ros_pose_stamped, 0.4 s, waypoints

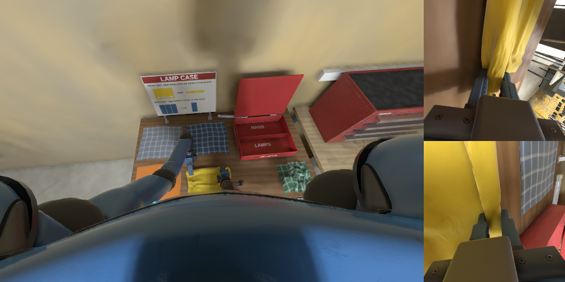R 331 -99 30, 71 1 -70, 70 0 71, 24. L 339 100 30, -70 -1 -71, -71 -1 70, 24. Base. Head -6 63. Camera 93 -6 920, 45 -5 -89, -10 -99 0
right_pose: {position: {x: 0.3308, y: -0.0988, z: 0.0298}, orientation: {x: 0.650, y: 0.655, z: 0.274, w: 0.271}}
right_gripper: {position: 0.0239}
left_pose: {position: {x: 0.3386, y: 0.1005, z: 0.0300}, orientation: {x: 0.659, y: -0.649, z: -0.267, w: 0.271}}
left_gripper: {position: 0.0240}
base: {forward: 0.0000, left: 0.0000, turn_left: 0.000}
head: {pan: -0.102, tilt: 1.098}

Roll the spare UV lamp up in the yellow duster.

right_pose: {position: {x: 0.3309, y: -0.0998, z: 0.0296}, orientation: {x: 0.651, y: 0.654, z: 0.273, w: 0.271}}
right_gripper: {position: 0.0390}
left_pose: {position: {x: 0.3388, y: 0.1004, z: 0.0299}, orientation: {x: 0.656, y: -0.652, z: -0.265, w: 0.272}}
left_gripper: {position: 0.0193}
base: {forward: 0.0002, left: 0.0000, turn_left: 0.000}
